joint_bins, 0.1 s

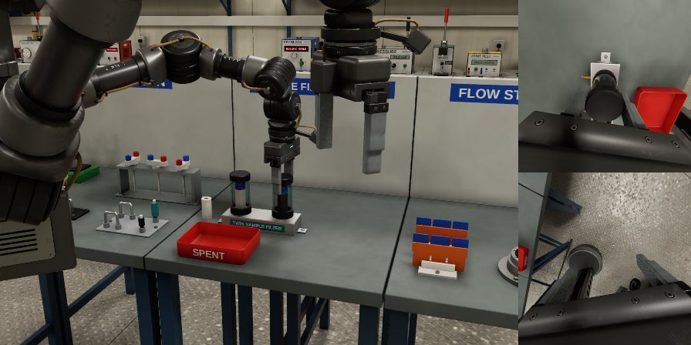R joints -22 147 29 90 -83 51 120, 467 -427 399, 0 0 -100, 0 -100 0, 110. L joints 106 13 -121 62 -73 26 89, 652 209 121, 0 0 -100, -77 -64 0, 53. Torso joints 755. Base. Camera 126 -1021 591, 33 89 -31, 93 -36 -2

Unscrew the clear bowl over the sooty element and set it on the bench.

128 128 128 128 128 128 128 255 128 128 129 127 127 128 172 95 128 128 128 128
